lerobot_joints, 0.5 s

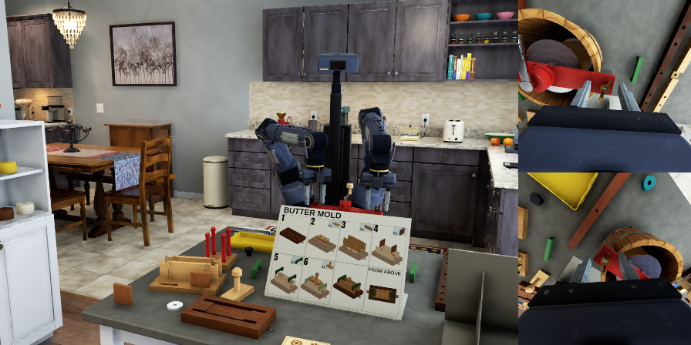R joints -9 51 38 65 -44 89 -167, 533 -7 237, 0 0 -100, -56 83 1, 51. L joints -30 44 -47 65 11 79 167, 567 220 238, 0 0 -100, 7 100 0, 51. Torso joints 482. Base. Camera 2261 248 669, -95 -26 -18, -26 97 0
{"right_j1.pos": -9.2, "right_j2.pos": 50.5, "right_j3.pos": 38.5, "right_j4.pos": 64.5, "right_j5.pos": -43.8, "right_j6.pos": 88.6, "right_j7.pos": -167.3, "right_grip.pos": 46, "left_j1.pos": -30.2, "left_j2.pos": 43.9, "left_j3.pos": -47.2, "left_j4.pos": 65.4, "left_j5.pos": 11.0, "left_j6.pos": 79.1, "left_j7.pos": 167.2, "left_grip.pos": 46, "t1.pos": 481.9, "forward.pos": 0.0, "left.pos": 0.0, "turn_left.pos": 0.0}

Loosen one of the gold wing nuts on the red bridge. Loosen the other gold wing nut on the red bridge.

{"right_j1.pos": -15.1, "right_j2.pos": 47.7, "right_j3.pos": 25.7, "right_j4.pos": 64.5, "right_j5.pos": -34.9, "right_j6.pos": 85.0, "right_j7.pos": -104.8, "right_grip.pos": 46, "left_j1.pos": -23.4, "left_j2.pos": 40.2, "left_j3.pos": -32.3, "left_j4.pos": 65.3, "left_j5.pos": 0.1, "left_j6.pos": 78.5, "left_j7.pos": 107.0, "left_grip.pos": 46, "t1.pos": 481.9, "forward.pos": 0.0, "left.pos": 0.1, "turn_left.pos": 0.0}
